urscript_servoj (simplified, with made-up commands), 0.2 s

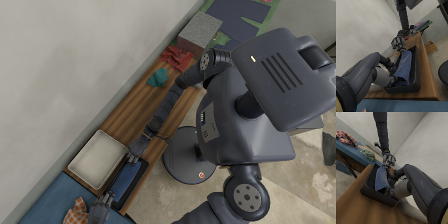R joints 13 23 -57 109 3 -19 21, 427 96 50, 40 52 -75, 46 60 66, 14, tips 15 32 124, 24 61 126, 6 62 125, -10 40 66, -21 39 60. L joints 69 33 -118 30 1 98 51, 526 252 50, -16 -58 -80, 20 77 -60, 15, tips 15 -32 124, 24 -61 125, 7 -62 125, -10 -40 66, -21 -39 60. Torso joints 717. Base. Camera 309 159 876, -8 -37 -92, -100 5 7
right: servoj([0.2194, 0.4070, -0.9929, 1.8992, 0.0487, -0.3235, 0.3638])
right: rq_move(217)
right: set_thumb([0.015, 0.032, 0.124])
right: set_index([0.024, 0.061, 0.126])
right: set_middle([0.006, 0.062, 0.125])
right: set_ring([-0.010, 0.040, 0.066])
right: set_little([-0.021, 0.039, 0.060])
left: servoj([1.2122, 0.5829, -2.0541, 0.5276, 0.0227, 1.7180, 0.8908])
left: rq_move(216)
left: set_thumb([0.015, -0.032, 0.124])
left: set_index([0.024, -0.061, 0.125])
left: set_middle([0.007, -0.062, 0.125])
left: set_ring([-0.010, -0.040, 0.066])
left: set_little([-0.021, -0.039, 0.060])
set_torso([0.717])
set_base([0.000, 0.000, 0.0000])

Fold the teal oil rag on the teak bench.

right: servoj([0.1991, 0.4180, -0.9795, 1.9266, 0.0400, -0.3349, 0.3648])
right: set_middle([0.006, 0.061, 0.125])
right: set_ring([-0.010, 0.040, 0.065])
left: servoj([1.2126, 0.5951, -2.0496, 0.5257, 0.0257, 1.7186, 0.8946])
left: set_index([0.024, -0.062, 0.125])
set_base([0.000, 0.000, 0.0002])
